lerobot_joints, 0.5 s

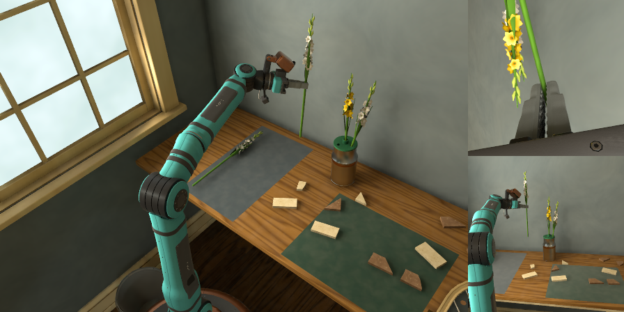R joints 0 1 86 -73 64 68, 763 -192 435, 45 -86 -24, 85 49 -19, 5. Camera -494 -658 1281, 63 41 -66, 46 -88 -11
{"j1.pos": -0.1, "j2.pos": 1.0, "j3.pos": 85.6, "j4.pos": -72.9, "j5.pos": 64.4, "j6.pos": 68.2, "grip.pos": 4}

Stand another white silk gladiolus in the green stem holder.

{"j1.pos": 6.3, "j2.pos": 6.1, "j3.pos": 83.6, "j4.pos": -91.4, "j5.pos": 61.4, "j6.pos": 85.0, "grip.pos": 5}
